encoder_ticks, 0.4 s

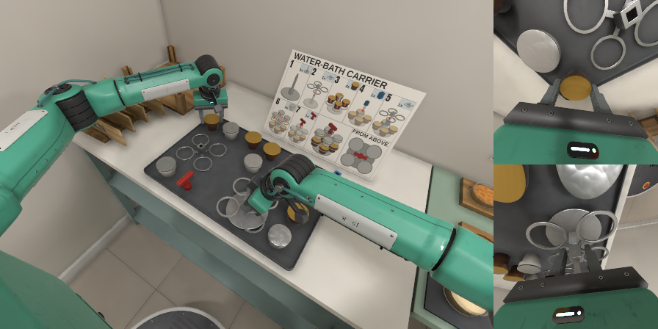R joints 97 28 -105 109 -83 51 -13, 515 21 63, 0 44 -90, -100 -1 0, 36. L joints 78 38 -76 72 71 -91 75, 740 325 47, 10 9 -99, -68 73 0, 58. Torso joints 621. Base. Camera 216 -126 628, 55 30 -77, 54 -84 6
3148,2370,849,3293,1104,2628,1899,36,2935,2485,1188,2867,2856,1012,2901,58,621,0,0,2048

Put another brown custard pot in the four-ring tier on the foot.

3171,2389,865,3294,1146,2678,1839,36,2950,2501,1198,2910,2867,983,2894,53,621,0,0,2048
